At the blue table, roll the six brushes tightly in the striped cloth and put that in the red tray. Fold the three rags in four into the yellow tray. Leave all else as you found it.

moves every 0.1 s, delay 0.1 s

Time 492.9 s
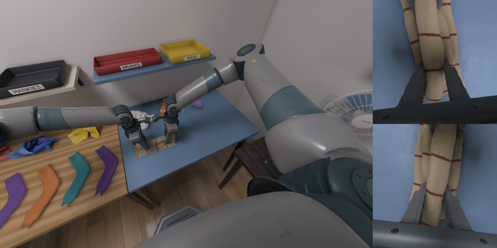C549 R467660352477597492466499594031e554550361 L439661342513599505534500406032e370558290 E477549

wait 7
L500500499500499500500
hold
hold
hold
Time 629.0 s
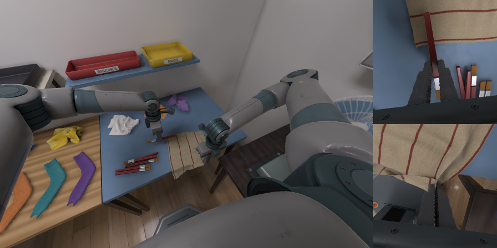C549 R523661318494600498591507541003e601565348 L462650347500600499530499404013e392553304 E477549

L554503498501506499500
L551503498500506499500
L544503499500505499500
L536504499500504500500
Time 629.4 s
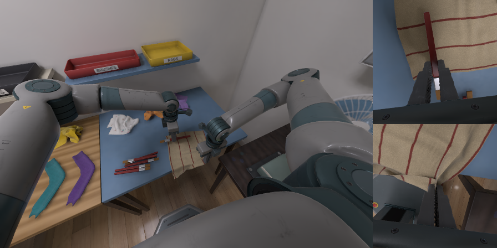C549 R522659318494600498591507542003e601564348 L481650346500600500522500403013e407554310 E477549

L527506499501503500500
L520507499501503500500
L515510499
L512512500500502499500
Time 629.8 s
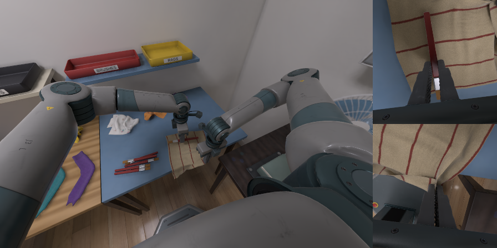C549 R522659318494600498591507541003e600564348 L491653347500600500518500402013e417557313 E477549

L511514500
L510513500e515509502
L508511500501501500500e512507501
L506509499e510505501
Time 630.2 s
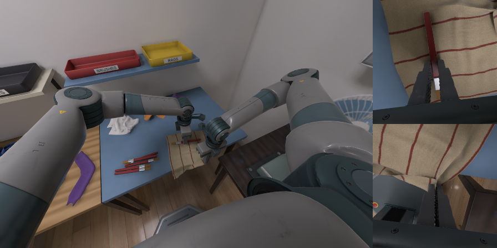C549 R522660318494600497591507541003e600565348 L495659347500600500517500401013e421562313 E477549

Le506506500
L501501499500500500500
hold
hold
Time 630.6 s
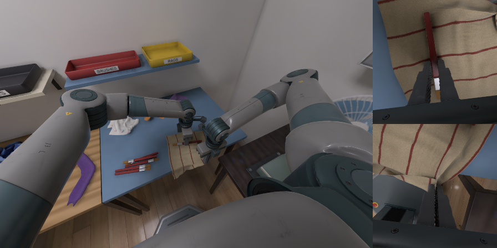C549 R522660318494600497591507541003e600565348 L496661347500600500516500401013e424563314 E477549

hold
R499499499500500500537
hold
hold
L499499499
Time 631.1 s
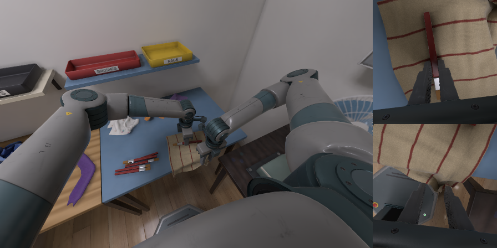C549 R522660318494600497591507541040e600565348 L496661347500600500516500401013e424563314 E477549

hold
R500499498
hold
hold
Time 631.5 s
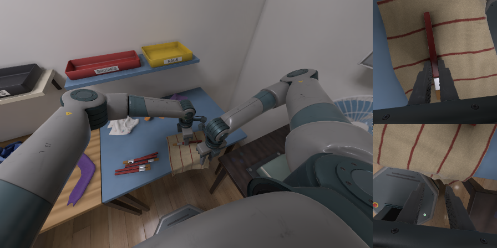C549 R522660318494600497591507541040e600565348 L496661347500600500516500401013e424563314 E477549

hold
hold
hold
hold
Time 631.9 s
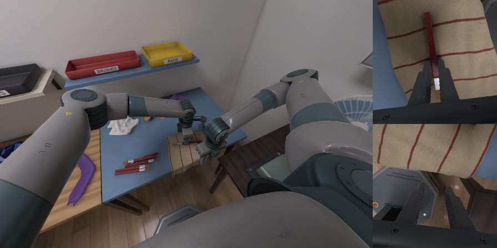C549 R522660318494600497591507541040e600565348 L496661347500600500516500401013e424563314 E477549

hold
hold
hold
hold
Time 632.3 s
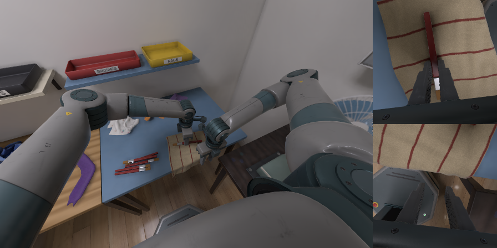C549 R522660318494600497591507541040e600565348 L496661347500600500516500401013e424563314 E477549

hold
hold
hold
hold
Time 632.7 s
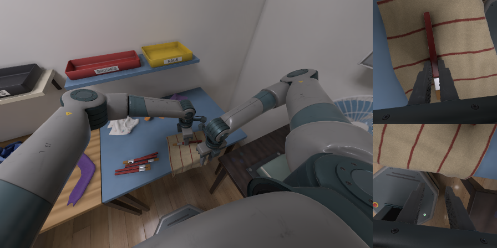C549 R522660318494600497591507541040e600565348 L496661347500600500516500401013e424563314 E477549

hold
hold
hold
hold
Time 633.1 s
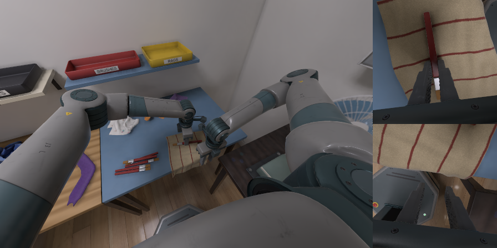C549 R522660318494600497591507541040e600565348 L496661347500600500516500401013e424563314 E477549

hold
hold
hold
R501499500
R507495503497500502500
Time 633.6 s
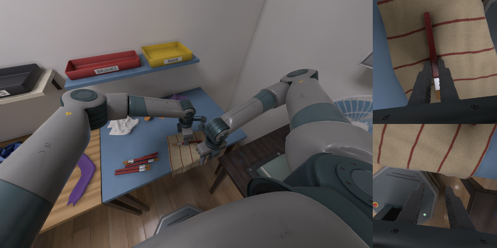C549 R522660318494600497591507541040e600565348 L496661347500600500516500401013e424563314 E477549

R513491507494500504503
R520486512492501505500
R522484515493501505500
R523482520496502503500
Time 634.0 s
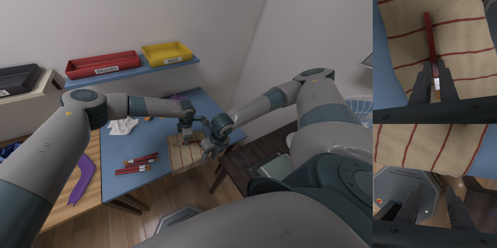C549 R526658320490599491590513541043e610561342 L496661347500600500516500401013e424563314 E477549

R523481526499502501500
R523479533501504499500
R524478538503505498503e520485482
R523477541504507497500
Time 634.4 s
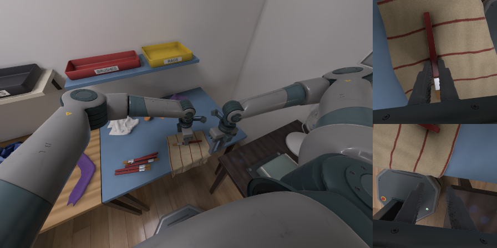C549 R535651330487598489591516538043e622556333 L496661347500600500516500401013e423563314 E477549

R522476542504507497500
R520478541504507497500
R518479539504507497500
R514483532504506497500
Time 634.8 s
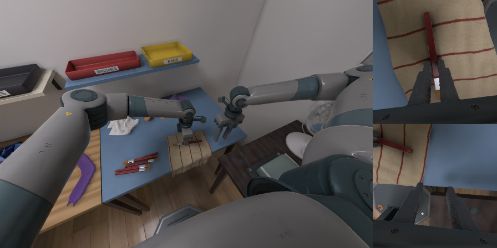C549 R543643345489599494594512530046e628552327 L496661347500600500516500401013e423563314 E477549

R511486525503504498500
R506491514502502498500
R503495506
hold
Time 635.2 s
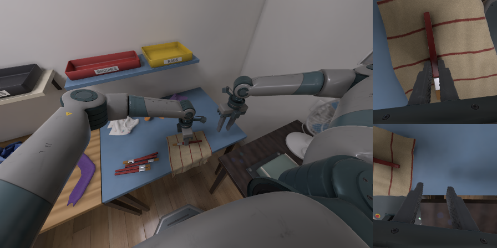C549 R548638355491600498596509525046e629550326 L496661347500600500516500401013e423563314 E477549

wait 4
R500499498
hold
hold
hold
L500499499500500500511
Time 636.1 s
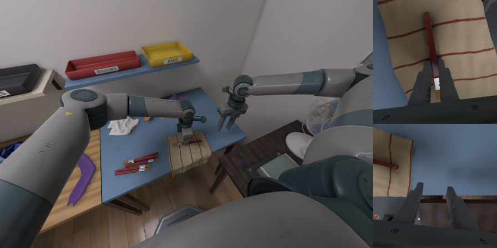C549 R548638355492600498596508525046e629550326 L496661347500600500516500401013e423563314 E477549

hold
hold
hold
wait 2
L499491499
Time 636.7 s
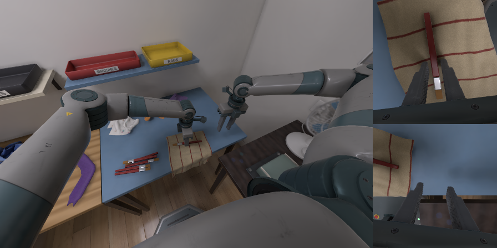C549 R548638355492600498596508525046e629550326 L496661347500600500516500401024e424563314 E477549

L499482499
L499476499
L498476498500500500503
L492480495
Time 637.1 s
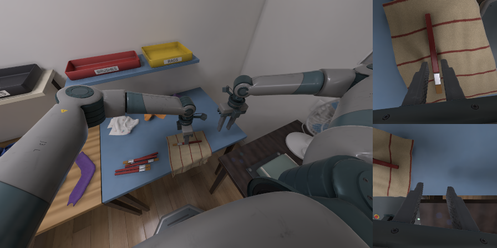C549 R548638355492600498596508525046e629550326 L496656347500600500516500401024e423560314 E477549

L484483492
L471486487500499500500
L460488482500498500500e460486491
L450490478500498500500
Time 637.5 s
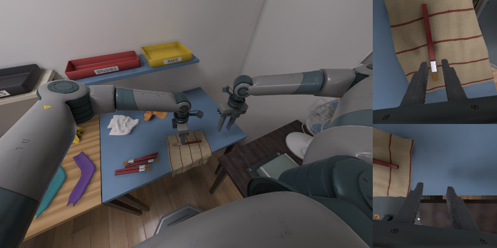C549 R548638355492600498596508525046e629550326 L489650344500600500517500401027e416556313 E477549

L445492476500498500500
L445494476
L448495477499498500500e454491480
L453498478
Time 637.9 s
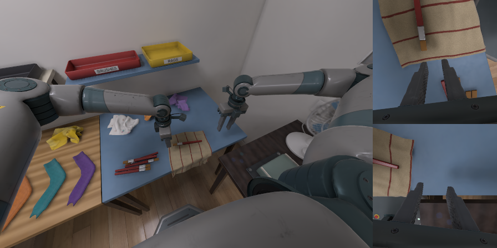C549 R548638355492600498596508525046e629550326 L470647336500600501519501402027e398551307 E477549

L456500480
L457503481
L457505481
L457506481
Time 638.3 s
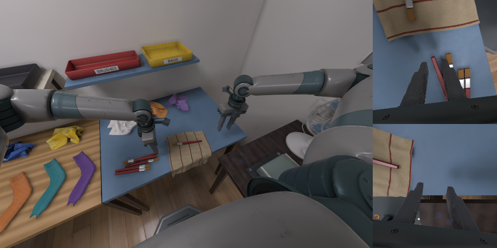C549 R548638355492600498596508525046e629550326 L454647330500600500520500402027e382549299 E477549

L459507481500499500500
L462506483e473500478
L466506485
L472505487
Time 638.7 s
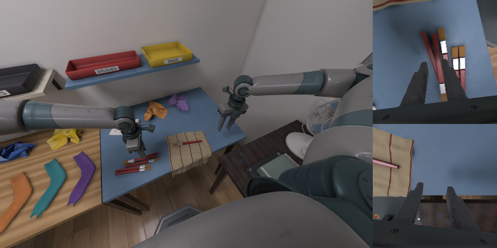C549 R548638356492600498596508525046e630551326 L440651323500600500521500402027e370551290 E477549

L478505489
L487502493
R499499499
hold
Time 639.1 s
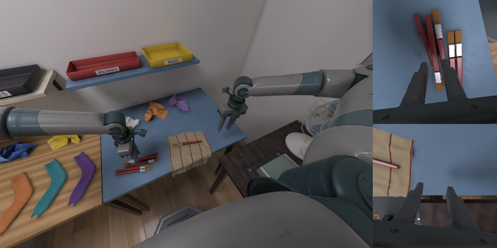C549 R548639356492600498596508525046e630550326 L433653320500600500521500402027e364551284 E477549

L499499499
hold
L499500499
L499502499
L500506499
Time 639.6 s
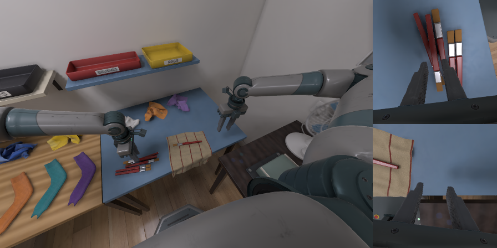C549 R548639356492600498596508525046e629550326 L432653320500600500521500402027e363551284 E477549

L500509499
L500511499500499500497
L499512498
L499511498
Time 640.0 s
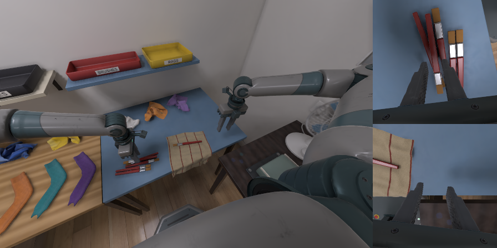C549 R548639356492600498596508525046e629550326 L432656320500600500522500402027e364553284 E477549

L499509499
L499507499
L500505499
hold
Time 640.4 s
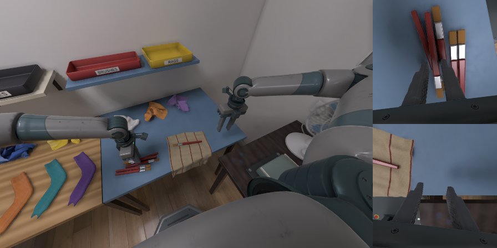C549 R548639356492600498596508525046e629550326 L432660320500600500522500402024e364556285 E477549

hold
hold
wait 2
L499499499500500500494
hold
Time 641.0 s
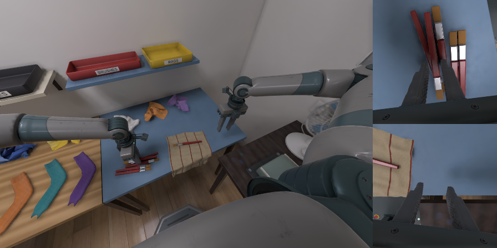C549 R548639356492600498596508525046e629550326 L432660320500600500522500402024e364556285 E477549

L499499499500500500494
hold
L500499499500500500495
hold
L500499499500500500495
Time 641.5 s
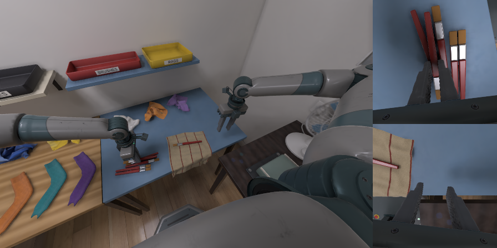C549 R548639356492600498596508525046e629550326 L432660320500600500522500402013e364556285 E477549

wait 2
L501492499
L503484500
L505479501
L508479502
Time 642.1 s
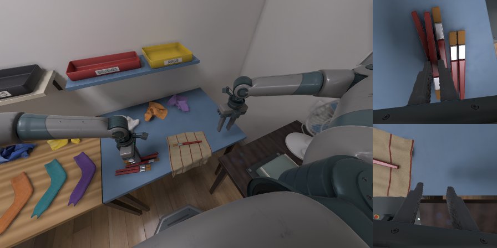C549 R548639356492600498596508525046e630550326 L433658321500600500522500402013e364555285 E477549

L514483504e511489510
L520488506e515492514
L530491509e524496521
L538492513e530499525
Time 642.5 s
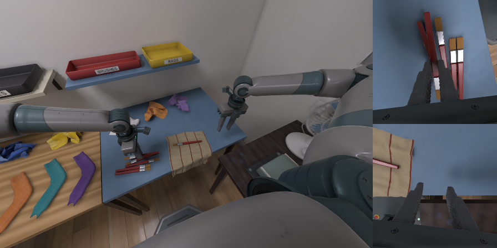C549 R548638356492600498596508525046e630550326 L437651322500600500522500402013e367550288 E477549

L545493515e538502529
Re498498502 L548495516e541503529
L549496517e541502527
L547497516
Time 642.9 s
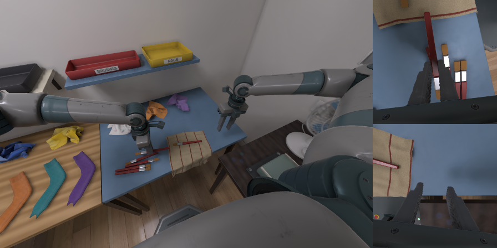C549 R548638355492600498596508525046e629550326 L452648328500600499522499402013e380549297 E477549

L545499515
L544500514501501500500
L544501515
L545503516501501499500
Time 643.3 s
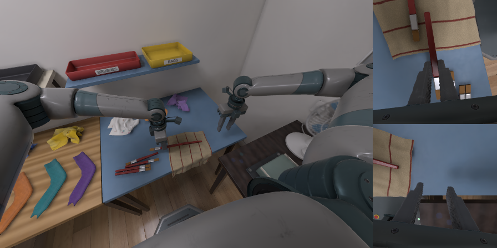C549 R548639355492600498596508525046e629550326 L469649334500600499522499402013e395552306 E477549

L545505516501501499500e543508515
L544506515e543509513
L539506513501501500500
L534506511
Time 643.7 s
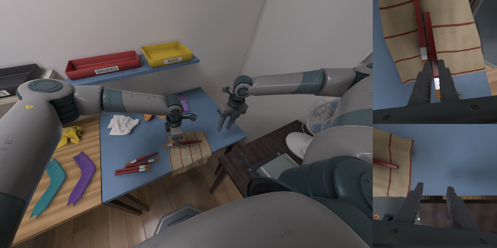C549 R548638355492600498596508525046e629549326 L485650340500600500520500402013e410554311 E477549

L525507508
L517507505
L509508502
L503509500
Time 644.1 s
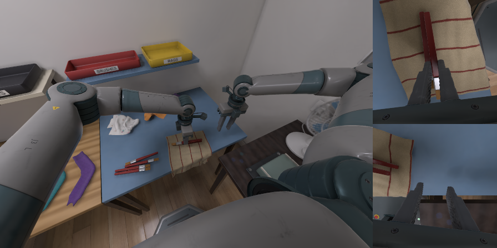C549 R548638355492600498596508525046e629549326 L496653343500600500520500402013e421558314 E477549

L500511499
L499511498500501500500
L500510498
L500508498
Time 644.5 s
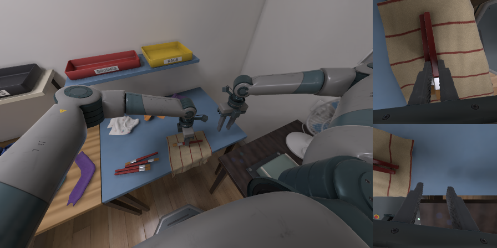C549 R548638355492600498596508525046e629549326 L497657344500600500520500402013e422561314 E477549

hold
hold
hold
L499500499
L499501499
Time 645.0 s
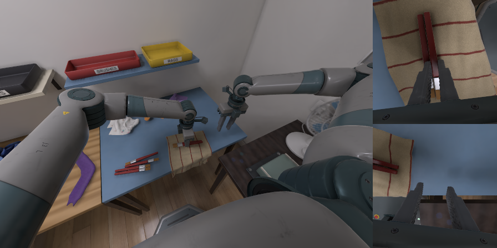C549 R548638355492600498596508525046e629549326 L497659343500600500519500402013e422562314 E477549

hold
hold
L500499499
hold
hold
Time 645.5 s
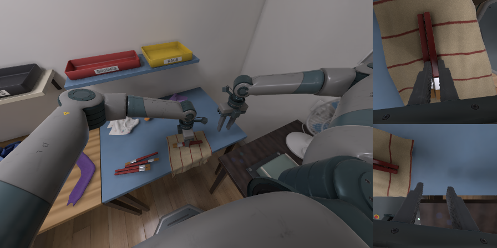C549 R548638355492600498596508525046e629549326 L497660343500600500519500402013e422563314 E477549

L500499499500500500510
L499499499500500500508
hold
hold
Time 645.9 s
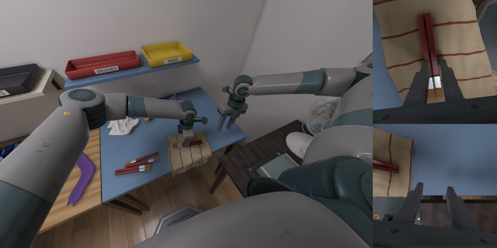C549 R548638355492600498596508525046e629549326 L497660344500600500519500402021e423563314 E477549

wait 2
L500492499
L500485499
L500479500e500487501
L498479498e497485500
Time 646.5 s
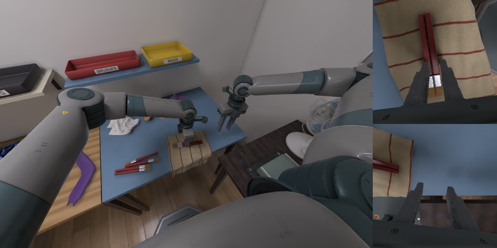C549 R548638355492600498596508525046e629549326 L497658344500600500519500402021e422561314 E477549

L491483494e491487499
L480487489500499500500e481489497
L466491482
L455492477500498500500
